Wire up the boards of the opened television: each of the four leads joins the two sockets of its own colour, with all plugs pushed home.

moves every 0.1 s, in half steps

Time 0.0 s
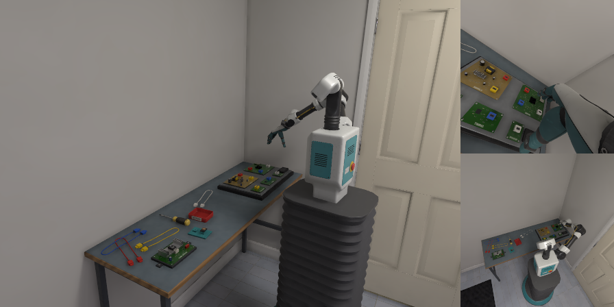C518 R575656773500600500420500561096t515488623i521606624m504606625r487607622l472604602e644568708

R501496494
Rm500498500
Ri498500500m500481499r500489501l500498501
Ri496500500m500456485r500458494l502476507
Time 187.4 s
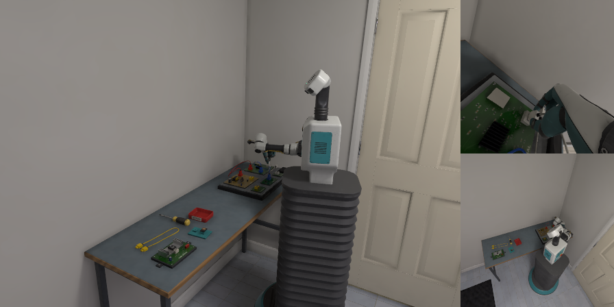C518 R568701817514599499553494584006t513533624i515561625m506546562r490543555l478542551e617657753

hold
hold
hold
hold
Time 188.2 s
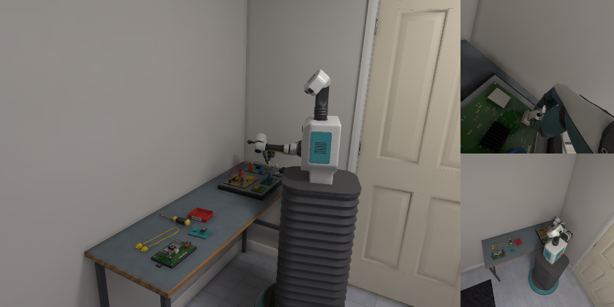C518 R568701817514599499553494584006t513532624i515562625m506546562r490543555l478542551e617657753

hold
Ri502485495
hold
R500498498t503518494i502483494
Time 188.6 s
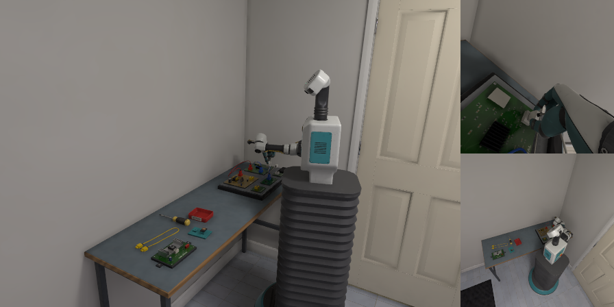C518 R568701817514599499553494584007t513532624i515561625m506546562r490543555l478542551e617657753

R498502500499500494500t503519494i503481494
R496506499496500491500i503481493
R496508499496500493500t504522493i504478492
R497514497t505525490i505475489
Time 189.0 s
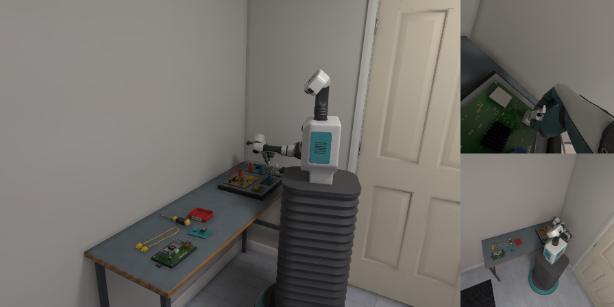C518 R568702818518598497553493584006t513532624i516561626m506546562r490543555l478542551e613660751

R499530496t505529488i505471487
R501542494t505533485i506468484
R501536494t506536483i508464481m500499501
Rt506537481i507462479
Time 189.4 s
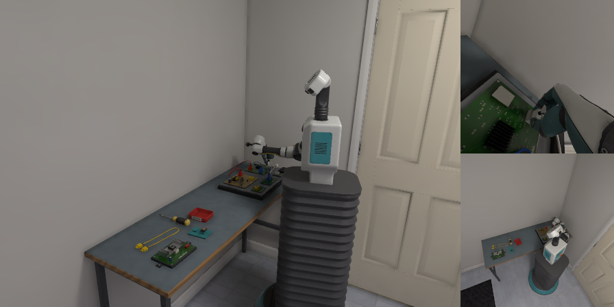C518 R567704817518598498553492584005t513534624i515562626m507545561r490543555l478542551e611661750

Rt506536482
hold
hold
hold
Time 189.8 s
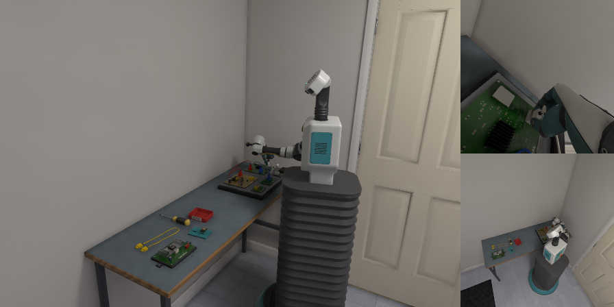C518 R567705818518598498553492584004t513534623i515562626m507545561r490543555l478542551e611662749

R503514495498500500500
R503500497500500500500
R503498497
hold
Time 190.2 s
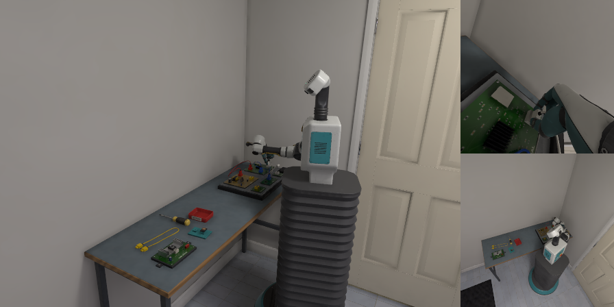C518 R567704818518598498553492584005t513534624i516562626m507545562r490543555l478542551e612661750

hold
hold
hold
hold
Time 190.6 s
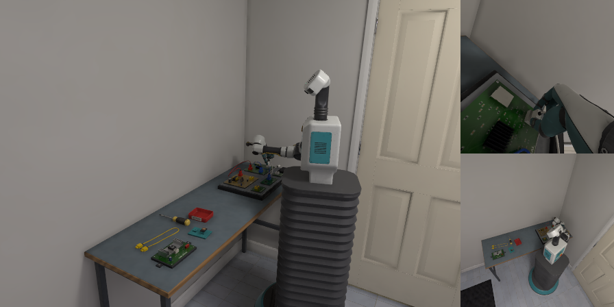C518 R567704817518598498553492584005t513534624i516562626m507545562r490543555l478542551e612661750

hold
R502498498i507462480r500500501
R504496499t505526489i505472487m500500504r500499502l500499501
Rt502507498i501491497m500499505r500498506l501499504
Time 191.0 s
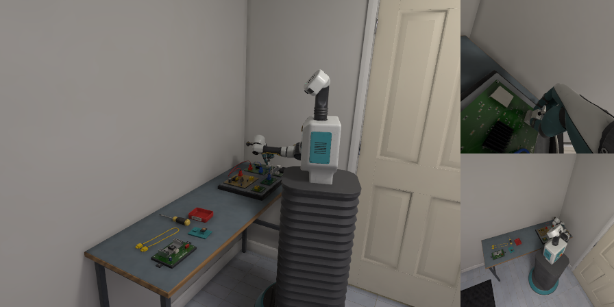C518 R567704818518598498553492584005t514533624i516562626m507544563r490542557l478542551e612661750

R504494499500500502500t501495500i499503499m500500508r500496507l501497508
R506484499502500510500t501494501i499505500m500499507r500498508l500498504
R508472498502498518500t501494501i499505500m500500506l500499502
R508464498501496522500i500503500m499500505r500501503l500500502
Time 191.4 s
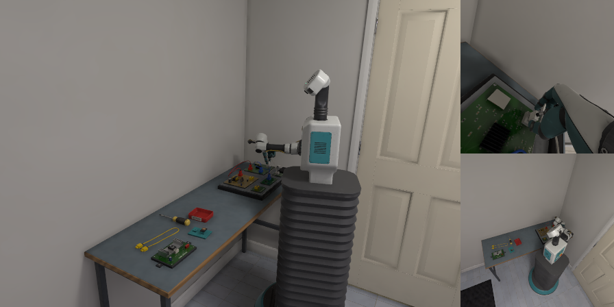C518 R568701818510600499553496585014t515527625i515567625m507543571r490540565l478539557e619656754

R507464496501496520500t500499500i500501500m499500505l501499502
R503476495499498515500i500499500m500500503l500500502
Rt500501500l500500501
hold
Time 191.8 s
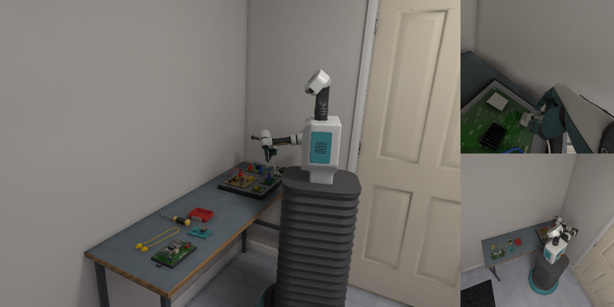C518 R568697817501600499552500585014t515527625i515567625m507543574r490540566l478539559e629640762

R500496498
hold
hold
R505498493t500506500i500495500
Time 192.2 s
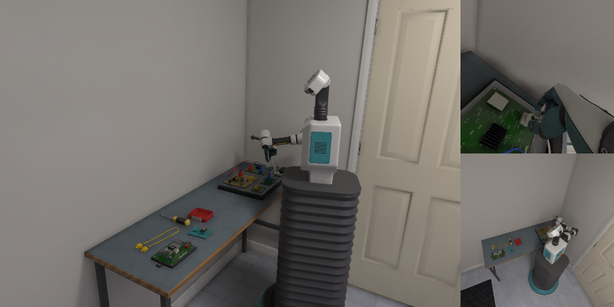C518 R568697817501600499552500585013t515527625i515567625m507543574r490540566l478539559e629640762

R506498488
Rt500506500i501494500
Rt500506500i501494500
Rt500505500i501495500
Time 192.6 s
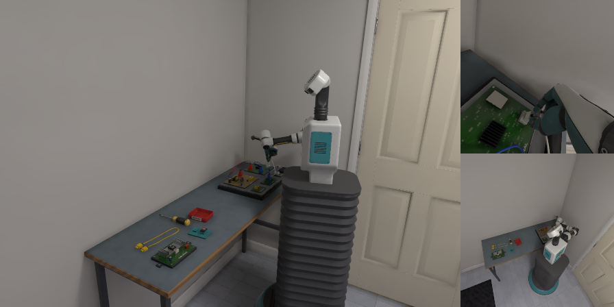C518 R569697816501600499552500585001t515535625i516559626m507543575r490540566l478539559e630637763

Rt500504499i500497499
Rt501512496i502489496m500500498r500500498l501500499
R501496496t500501500i500499500m499500500r499500500l501500500
Rt500501499
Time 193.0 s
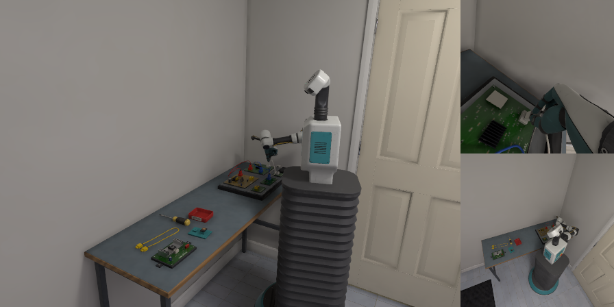C518 R569697816501600499552500585000t515538624i516556625m506543574r490540565l479539559e630637763

R502498498t500506498i500495498m500500499r500500499
R502504500i501494498m500500497r500500498l500500498
R500510500t500507498r501500497
R500512502m500500497
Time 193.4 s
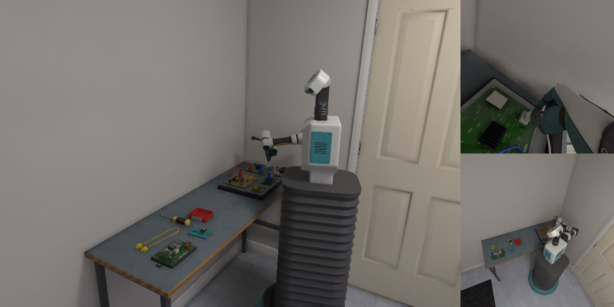C518 R569698817501600500552500585000t515540623i516556625m506543572r490540563l479539557e630639762

R498514502i501494498m500500497r500501498l500501498
Rt501507498i501492497r500501498
R500512498t501509498i501491497m500500497r500501498l500501498
Rt502506499i501493498r500501498
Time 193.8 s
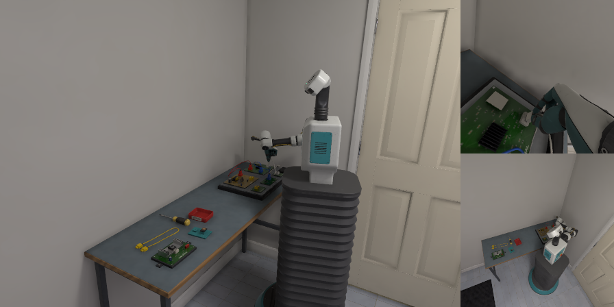C518 R569698817501600500552500585000t514540624i516557625m506544568r490541561l478540555e629642761

hold
hold
R500518498t502507497i501491497
R499524496m500501498r500500498l500501498
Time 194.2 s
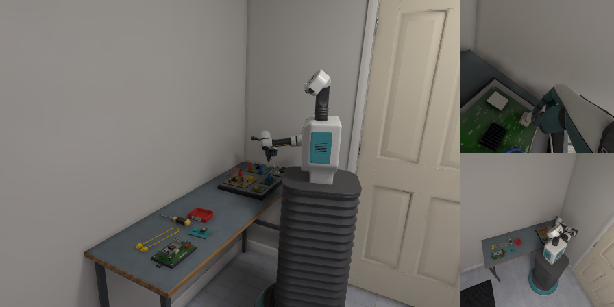C518 R569699817501600500552500585000t513540623i516557625m506544567r490542560l478540555e629642761

R501532496t502505499i501493498
R501536496t503506499
R501536496
hold
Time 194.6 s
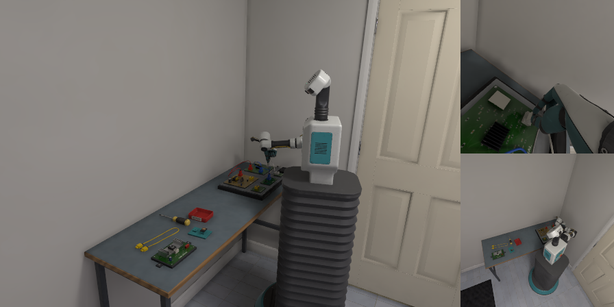C518 R568700817501600500552499585000t513539624i516557625m506545566r490542558l478541553e627646759

Rt502508497i501492497
Rt502507498i501494498m500500499r499501499
hold
R505520495t502505499i500497499m500499500r499500500
R503504495500500500500t502497500i500504500m500498503r500500502l501498502
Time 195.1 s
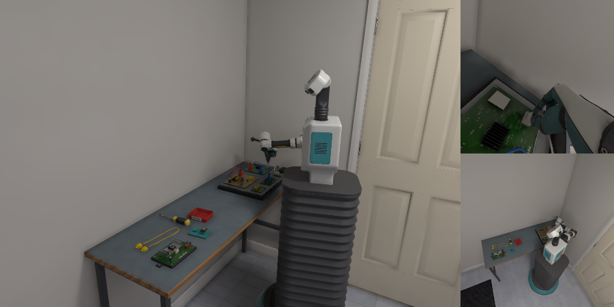C518 R568700817501600500552499585000t513538624i516556625m506544565r489542558l478541553e628646759

R503496497t502487500i499513500m500499504r501498506l500499503
R502494498t501484500i499516500m500500508r501499504l501498506
Rt501484500
R499492494r500500502
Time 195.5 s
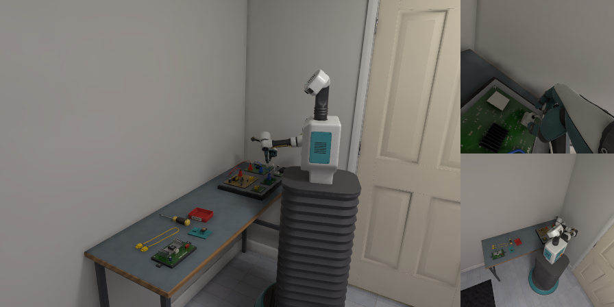C518 R569700818501600500552499585021t515522624i515571625m506544573r490541563l479539559e629643760

Rt500498500
Rr500500502l500500501
R500488498r500500502
R502476498
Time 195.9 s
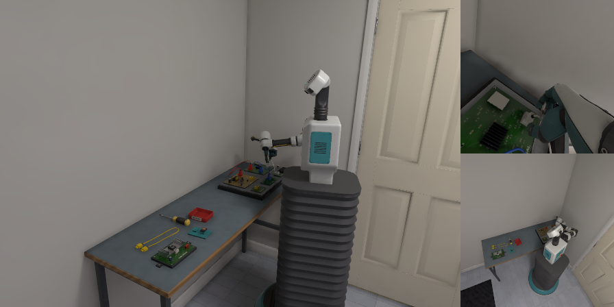C518 R568698817501600501552499585022t515521624i515572625m506544574r490541565l479539560e629642761

R502464498
R502460500
R500468498
R499482496
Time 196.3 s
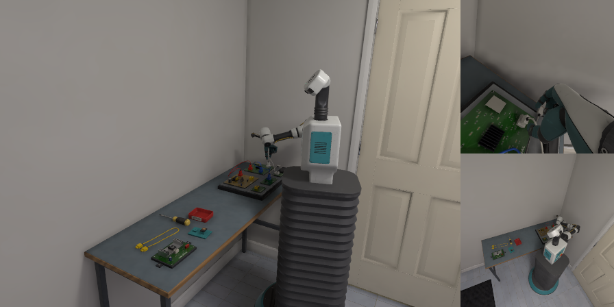C518 R569693817501600501552499585022t515521624i515572625m506544574r490541566l479539560e630627766

hold
hold
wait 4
R502496500
hold
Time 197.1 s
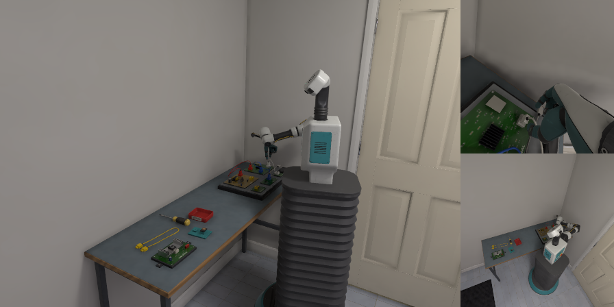C518 R568692817501600500552499585022t515521624i515572625m506544574r490541566l479539560e630625767

hold
hold
R491470496503494495500t500503500i500499500e495524497
R478446493506488490500t501511498i501490498m500500498r500500498l500501498e489552488
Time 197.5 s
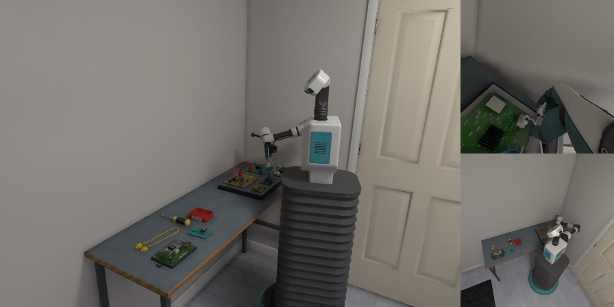C518 R568691818502600501551498586021t515522624i515572625m506544574r490541566l479539560e630626767

R455428484508478490500t500504500i500496500m500499500r500499500l500500499e477578481
R439428475508472492500t501513497i501488497m500500498r500500498l500500498e461592474
R422438464508468498500t499494501i499505501m500500502r500500501l500500501e443600466
R412454456505466503500
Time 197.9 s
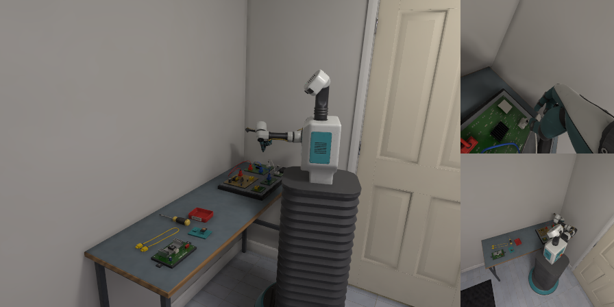C518 R559679815507600507537491592007t516532623i516563623m506543572r490540564l478539558e622643762

R405466452502466508500m500500502
R404474448502468508500
R405480444499470506500
R407480441499472504500
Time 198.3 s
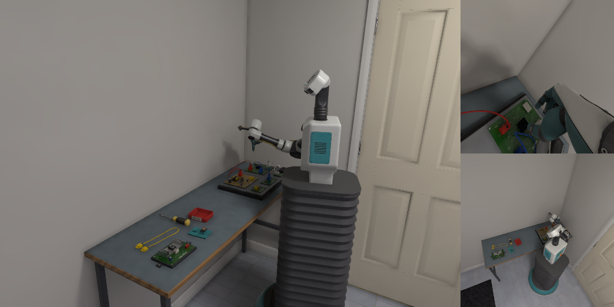C518 R538672804500600508513492599019t515523624i515571625m506543574r490541566l478539559e604660751

R409478441498474502500
R409478441498476500500
R412478440497480497500
R412476438495480495500
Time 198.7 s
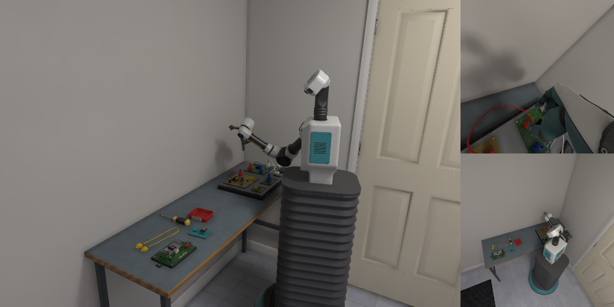C518 R519668792499600506496494600020t515523624i515571625m506543574r490541566l478539559e582666737

R414476438494482493500
R414476438494482491500
R426480445496484491500
R438482455496486491500
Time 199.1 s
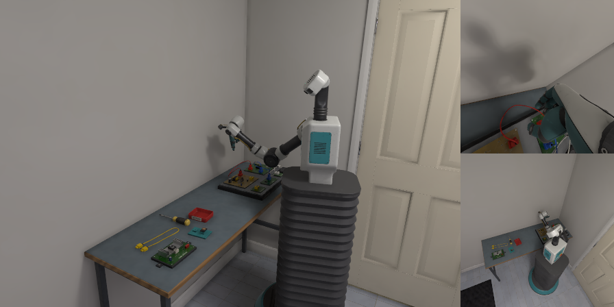C518 R504665781504600503485498599020t515523624i515571625m506543574r490541566l478539559e562662724

R465488473497492495500
hold
hold
hold
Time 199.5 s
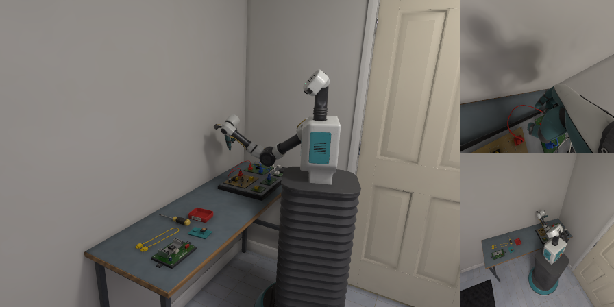C518 R498663777507600501480500598020t515523624i515571625m506543574r490541566l478539559e558659721

hold
B499500499
B492500491
B479499477
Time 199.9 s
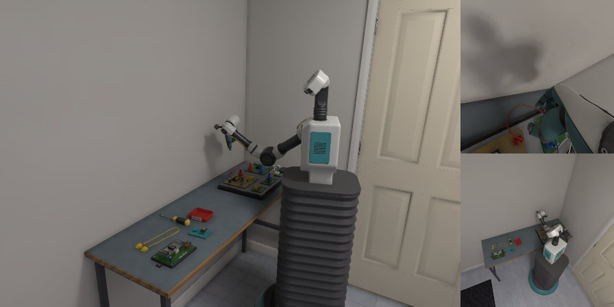C518 R499664777508600501481500598020t515523624i515571625m506543574r490541566l478539559e560659721

B463498460
B450498447
B441499437
B439499435
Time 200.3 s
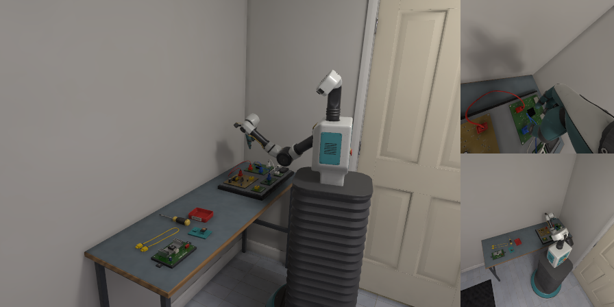C518 R532663786507600500493500600020t515523624i515571625m506543574r490541566l478539559e590660723

B441499437
B449499445
B459500456
B474500471
